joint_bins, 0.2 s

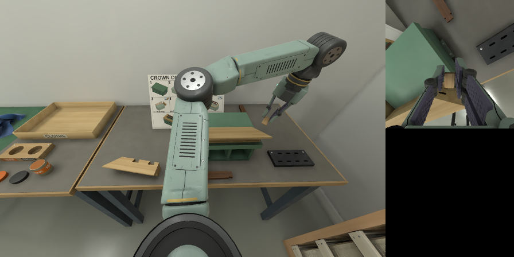R joints 1 113 82 82 76 107 -44, 644 -356 1015, 12 13 -98, -63 -76 -17, 19. Torso joints 618. Base. Camera 238 -7 1352, 72 -6 -69, -8 -100 0

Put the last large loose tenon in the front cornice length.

128 120 128 112 111 140 154 0 128 128 128 128
